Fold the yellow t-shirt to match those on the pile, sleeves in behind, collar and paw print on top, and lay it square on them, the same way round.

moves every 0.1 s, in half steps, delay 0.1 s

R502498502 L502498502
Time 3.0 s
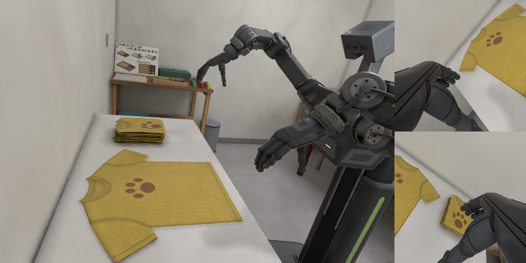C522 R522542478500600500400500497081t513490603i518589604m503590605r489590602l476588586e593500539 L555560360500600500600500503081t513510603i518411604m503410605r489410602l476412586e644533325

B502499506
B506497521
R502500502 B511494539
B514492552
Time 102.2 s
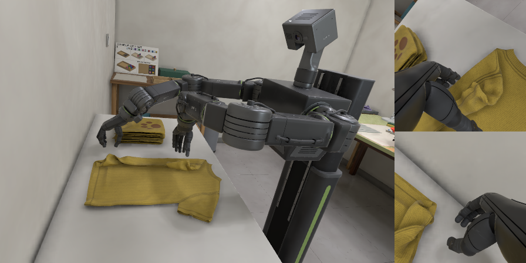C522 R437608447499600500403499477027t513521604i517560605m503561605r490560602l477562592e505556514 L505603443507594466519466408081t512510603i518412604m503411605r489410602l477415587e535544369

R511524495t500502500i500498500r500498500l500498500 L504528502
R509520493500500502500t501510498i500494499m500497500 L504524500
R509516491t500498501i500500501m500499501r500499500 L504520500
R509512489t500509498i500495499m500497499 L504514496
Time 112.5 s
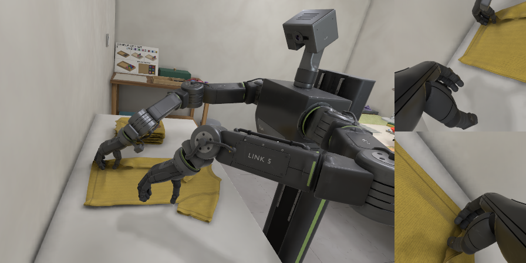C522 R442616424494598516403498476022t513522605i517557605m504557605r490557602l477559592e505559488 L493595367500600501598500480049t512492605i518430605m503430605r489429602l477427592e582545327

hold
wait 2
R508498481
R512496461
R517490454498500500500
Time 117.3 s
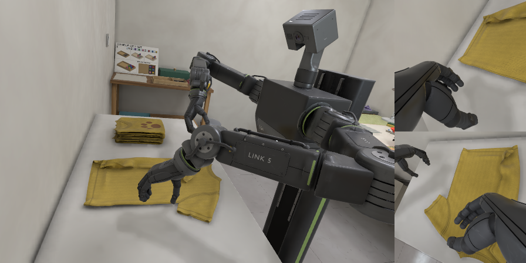C522 R521569429565537434434571475022t513522605i517557605m504557605r490557602l477559592e515531539 L493595367500600501598500480050t512492605i518430605m503430605r489429602l477427592e582544327

R499376436466598309500e500492496
R462386446473602300500e498498496
R428410460480604293500e499498494
R404440476484606289500
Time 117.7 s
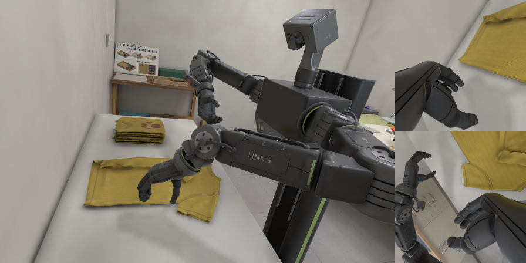C522 R520548418524472407512596474022t513522605i517557605m504557605r490557602l477559592e515530538 L493595367500600501598500480050t512492605i518430605m503430605r489429602l477427592e582544327

R390478492490606288500
R388516510494606290500
R399552527496606294500e500494496
R417580542499606303500e499498494
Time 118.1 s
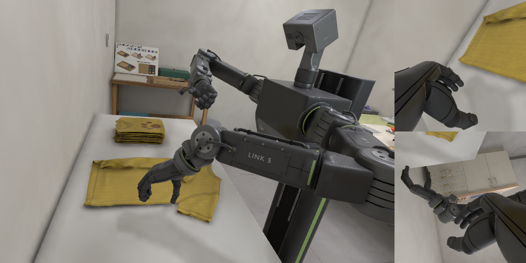C522 R501545416443488419572540443022t513522605i517557605m504557605r490557602l477559592e516528538 L493595367500600501598500480050t512492605i518430605m503430605r489429602l477427592e582544327

R444598552504606313500
R471608561508602328500
R497608566511598342500
R519602568515592359500
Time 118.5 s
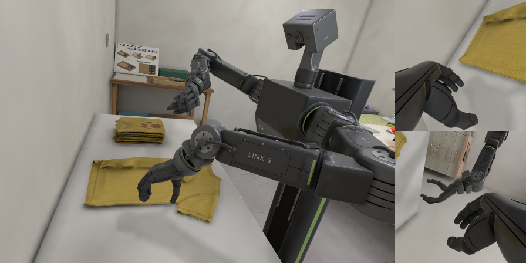C522 R491561425430558458538481410022t513522605i517557605m504557605r490557602l477559592e516527537 L493595367500600501598500480050t512492605i518430605m503430605r489429602l477427592e582544327

R533590566517586375500e501492494
R542574559519576393500e501488494
R547558551519566412500e501488494
R544544543518554429500e499492494
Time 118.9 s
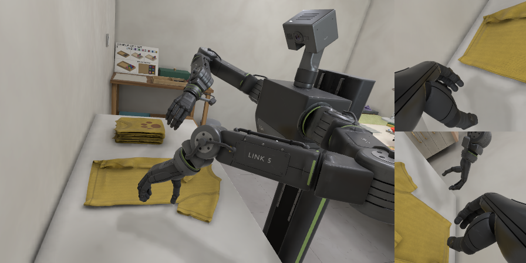C522 R496577435470595488481482404022t513522605i517557605m504557605r490557602l477559592e516527537 L493595367500600501598500480050t512492605i518430605m503430605r489429602l477427592e582544327

R539532534516540447500
R528520525512528463500
R518512516
hold
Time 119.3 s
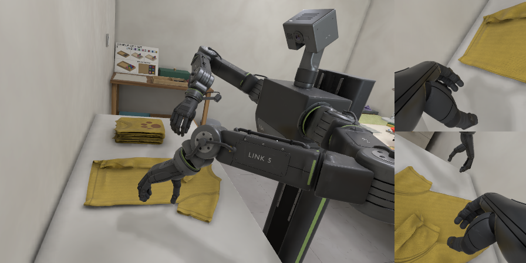C522 R503582441497600499457498410022t513522605i517557605m504557605r490557602l477559592e516526537 L493595367500600501598500480050t512492605i518430605m503430605r489429602l477427592e582544327

hold
hold
hold
R508506485500496500500t500499500i500501500 L479498510498492500500t500501500r500501500l500501500
R516514467500492500500m500501500r500501500l500501500 L456500519498486500500t500495500i500503500m500502500r500503500l500502500
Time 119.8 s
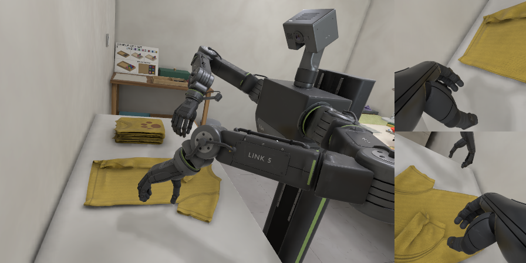C522 R503582441500600500456500410022t513522605i517557605m504557605r490557602l477559592e515526536 L493595367500600501598500480050t512492605i518430605m503430605r489429602l477427592e581544327

R521522450500488500500 L433500527498478500500t500499500i500502500r500502500l500502500
R524528440498486500500t500498500i500502500m500502500r500502500l500502500 L424502532500476500500t500497500i500503500r500503500l500503500
R527530434498486500500e473504433 L420504534500476502500t501486498i500509499m500505499
R529530431498486500500t500498500i500502500m500502500r500502500l500502500e474508427 L420504536500476502500t500497500i500503500m500504500r500503500l500503500
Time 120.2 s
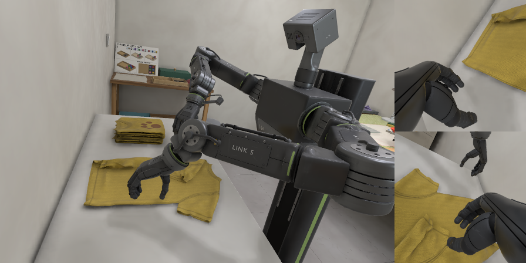C522 R506586434500600500461500408025t512520605i517558605m503558605r490559602l477560592e511527528 L483595370501600500599499490045t513489605i518432605m503431605r489432602l477431592e570544332

R530532427500486500500e474508419 L422506534498476502500t500493499i500504500m500504500
R530534421500486500500t500498500i500502500m500502500r500502500l500502500 L422506532498476502500t500502500i500500501r500503500l500502500
R529534417498486500500 L424508532498478502500t500498500i500501500m500501500r500503500l500503500
R529536413498486500500t500497500i500502500m500502500r500502500l500502500 L426510532500480502500t500501500i500502500m500502500r500503500
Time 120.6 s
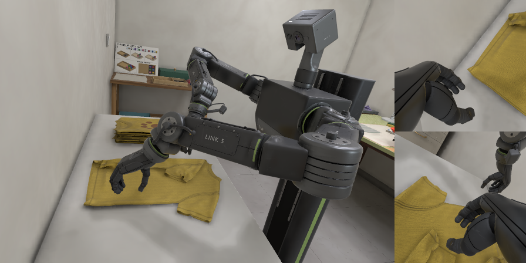C522 R510591422500600501468501405029t512519605i517560605m503560605r490561602l477562592e508528515 L471596375501600500600499503033t513482604i518437605m503436605r489435603l477433592e558544339

R530536409498486500500 L430514531500480502500t500497500m500501500r500503500l500503500
R530536409498488502500i500501500m500502500r500502500l500502500 L435516529500482502500t500491498i500506499m500503499r500503500l500503500
R530536409498488502500m500501500r500501500e494528401 L439520524500482502500t500499500i500501500m500501500
R530536411498490502500e500526403 L446522520500484502500t500493499i500504500m500503500
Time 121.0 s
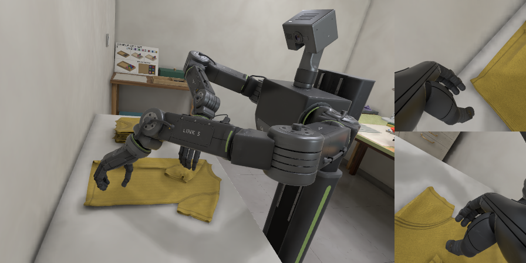C522 R514597408500600500475501403033t512516605i517562605m503562605r490563602l477564592e505533500 L460599379501600500599499513025t513477604i518441605m503438605r489438603l477437592e548546348

R528538410498490500500 L452526517500486500500t500505501i500499501m500501501
R525540414498492500500 L456528513498486500500t500504501i500499500
R522544422498492500500 L465532510498488502500
R521546432 L473538509498490502500
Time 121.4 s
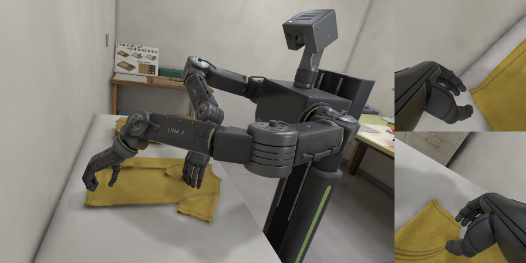C522 R518603395501600500480500402034t512516605i518562605m503563605r490563602l477565592e506537486 L452603382501600500598499521028t513480604i518441605m503439606r489439603l477438592e542548356

R518554448496496502500 L483546508500494504500e483524526
R514556463 L491550507499498506500e490524517
R508544479 L498540504
R505526490496500502500
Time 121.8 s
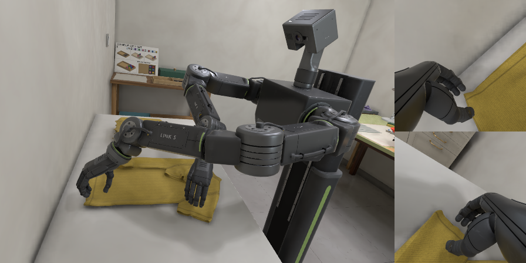C522 R520611386500600499482499402034t512516605i518562605m503563605r490563602l477565592e507544479 L449610383499600499597501524029t513481605i518440605m503439606r489439603l477438592e540552358

L502510502
hold
hold
L502498502
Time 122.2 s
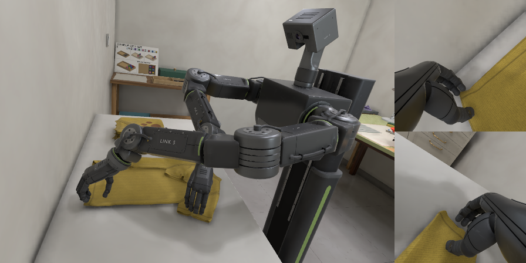C522 R521613385500600498482498402034t512516605i518562605m503563605r490563602l477565592e507545478 L449612383498600499597502524029t513481605i518440605m503439606r489439603l477438592e540552359

hold
R502502502 L502502500
R502506504 L502506500
R502508504 L500512500
R501510506 L500514500
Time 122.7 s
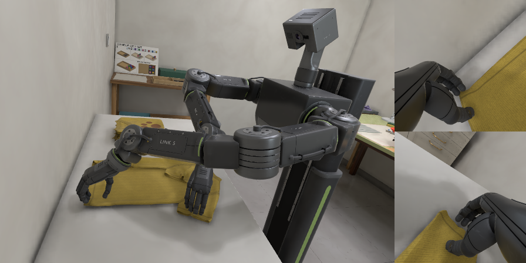C522 R521614385500600498482498402034t512516605i518562605m503563605r490563602l477565592e507546478 L448613382498600499597502524029t513481605i518440605m503439606r489439603l477438592e540553359

R501512506 L500516500
R501512506 L502516500
R501512506 L502516500
R502510504 L502514500
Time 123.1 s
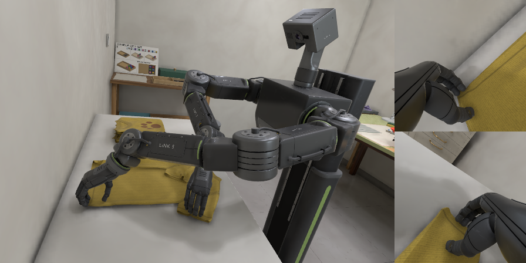C522 R521616386500600498482498402034t512516605i518562605m503563605r490563602l477565592e507547479 L448616382498600499597502524029t513481605i518440605m503439606r489439603l477438592e540555359

R502506504
hold
L502500502
hold
R502500502
hold
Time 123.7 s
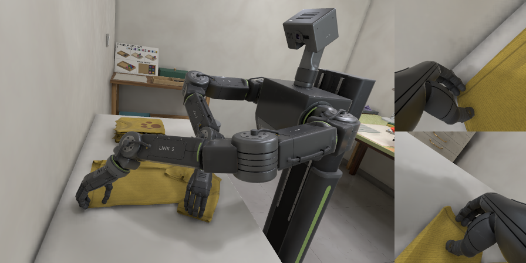C522 R521617386500600498482498402034t513516604i518562605m503563605r490563602l477565592e507548479 L448617382498600499597502524029t513481605i518440605m503439606r489439603l477438592e540555359

Rt501499500
hold
R502502502 L502502502
hold
L502504502
R502504502 Lt500500499
hold
Lm500501499
L500504500
Rt501502500i500498500m500498500r500497500l500499500 L502504500t500499501i500502501m500502500r500502500l500502500
R502504504t501510498i500495499r500494500l500494500 L504504502t501495500i500502500m500501500r500506500l500506500
R501504506t502522495i500489498m500494499 L506506503t502482496i500509498m500505499
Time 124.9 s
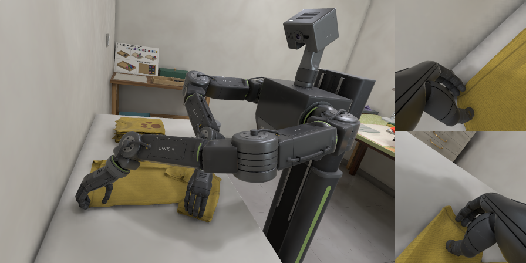C522 R521617387500600498482498402030t513518604i517560605m503561605r490560602l477563592e507548479 L448617382498600499597502524028t512481604i518441606m503441605r489441603l477440592e540556360

R501502508t503531489i500484496m500491498r500496500l500495500 L506506503t503470489i499516495m500509497r500506500l500505500
R503502510t503525490i500486496m500491498r500496500l500496500 L508504503t503472488i499516495m500509497l500503500
R503502510t502516493i499489497m500492498r500495500l500495500 L508502503t502482491i500512496m500507498r500504500l500504500
R505502511i499489497m500494499r500495500l500494500 L510502503t502486494m500505500r500504500l500504500
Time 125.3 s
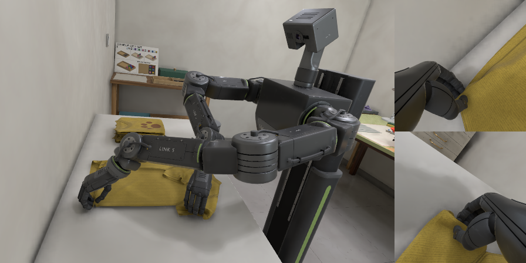C522 R521618388500600497482497402000t514539599i518552603m503553603r490555602l477557592e507548480 L449618382498600499597502523000t514462599i517450603m503449603r489447603l477445592e540556359

R503504510t502513494i499487496m500494499r500495500 L510504503t502486493i500512496m500505499l500504500
R503504510t502514492i500486495m500493498r500496500l500496500 L510504503t502485493i499513496m500506499r500503500l500503500
R503504514t502515492i500485495r500496500l500496500 L512506503t502484492i499514495m500507498r500503500l500503500
R504504515m501493498 L514506503i499515495
